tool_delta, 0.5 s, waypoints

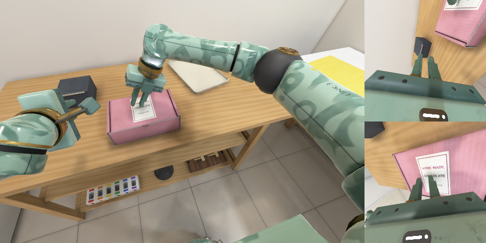R -153 365 380, -44 89 -13, 85 46 27, 18. L -277 276 269, -28 49 82, 14 87 -47, 15. Base. Camera 465, 0 78 63, 100 0 0

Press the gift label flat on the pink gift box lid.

R493507512500499500500 L493497501500500500500 B500500500
